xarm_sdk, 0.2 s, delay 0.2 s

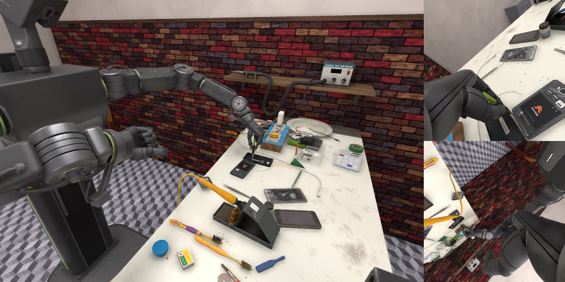R 485 -5 316, 60 76 -24, -79 54 -29, 16, tips 14 20 91, 14 59 92, 5 37 62, -8 34 56, -18 33 50. L 559 483 87, 2 -13 -99, -99 14 -4, 0, tips 16 -29 104, 14 -46 106, 5 -38 53, -8 -34 48, -17 -32 45. Camera 762 -319 558, -40 78 -48, 89 46 0
right.set_servo_cartesian([485.0, -5.1, 316.4, -129.5, 68.2, -75.8])
right.set_gripper_position(164)
right.move_thumb(14.0, 19.6, 90.8)
right.move_index(14.2, 58.6, 91.7)
right.move_middle(5.4, 36.7, 62.1)
right.move_ring(-8.3, 33.8, 55.7)
right.move_little(-18.1, 33.2, 50.0)
left.set_servo_cartesian([558.9, 483.0, 86.9, -177.9, -7.3, -98.4])
left.set_gripper_position(0)
left.move_thumb(15.8, -29.0, 104.5)
left.move_index(13.8, -45.5, 105.7)
left.move_middle(5.3, -37.7, 52.9)
left.move_ring(-8.0, -34.2, 48.0)
left.move_little(-17.1, -31.5, 45.4)

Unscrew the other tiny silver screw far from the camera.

right.set_servo_cartesian([485.5, -4.9, 316.4, -129.6, 68.3, -75.8])
right.set_gripper_position(162)
right.move_thumb(14.2, 18.9, 91.2)
right.move_index(14.7, 58.9, 91.7)
right.move_middle(5.5, 36.1, 62.0)
right.move_ring(-8.4, 33.9, 55.4)
right.move_little(-17.6, 33.1, 49.9)
left.set_servo_cartesian([573.3, 477.7, 81.2, -176.8, -7.6, -125.4])
left.move_thumb(16.0, -49.3, 96.2)
left.move_index(17.6, -24.7, 95.8)
left.move_ring(-8.2, -34.4, 47.7)
left.move_little(-16.9, -32.3, 45.1)
